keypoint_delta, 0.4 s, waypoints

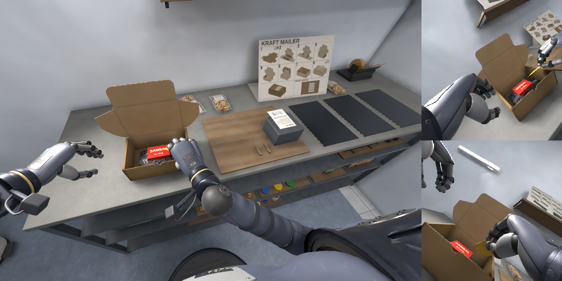R -120 427 316, -45 61 65, -33 -79 51, 0, tips 16 40 123, 21 52 124, 4 50 125, -12 48 121, -28 49 109. L -323 395 248, 20 89 40, -6 42 -91, 29, tips 15 -24 124, 21 -68 126, 4 -69 125, -12 -70 122, -28 -72 109. Base. Head -16 50. Camera 1396, 0 77 64, 100 0 0

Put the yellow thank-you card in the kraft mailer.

R407504486537509513541510516t501510496i500494498m501497499r499501500l500500500 L500500500500499504500502496t500500500i501500500r500499500l500499500 B500500500 E500500
